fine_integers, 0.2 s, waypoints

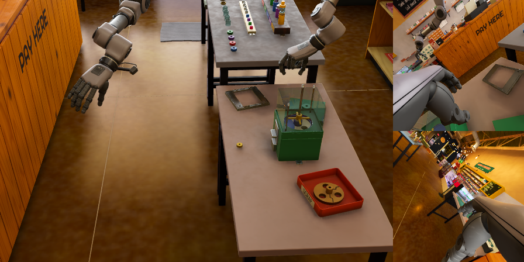R 685 -275 285, 31 -29 -90, 92 -15 37, 96, tips 15 -12 123, 26 105 124, 5 106 125, -16 106 122, -40 102 103. L 224 364 242, 0 -11 -99, -22 97 -11, 50, tips 15 -14 125, 23 -79 125, 5 -79 125, -11 -40 66, -27 -38 60. Base. Camera 1970 385 1179, -79 -18 -58, -22 98 -1
68455,-27466,28462,20960,17053,816,9600,1504,-1207,12306,2592,10544,12443,500,10634,12532,-1610,10619,12174,-3973,10203,10318,22372,36384,24167,3482,-31079,1774,5022,1499,-1401,12477,2343,-7929,12509,500,-7919,12548,-1135,-4049,6570,-2703,-3754,5960,0,0,0

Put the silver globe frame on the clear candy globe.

68437,-27461,28468,20954,17043,824,9600,1499,-1201,12307,2592,10539,12445,500,10631,12533,-1610,10615,12175,-3972,10200,10320,18532,33416,21630,4567,-31032,1415,4711,1508,-1527,12422,2345,-7667,12503,500,-7720,12552,-1135,-3948,6575,-2703,-3754,5865,7,5,1
